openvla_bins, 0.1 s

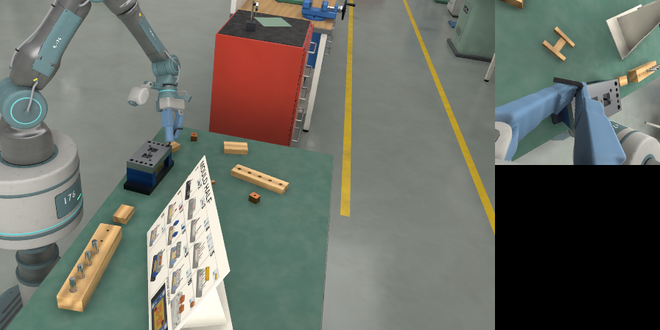R -259 -88 1598, 7 99 -7, -57 -2 -82, 4. Base. Camera 924, 11 -84 -53

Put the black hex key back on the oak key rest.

129 126 127 128 128 128 0 128 128 128
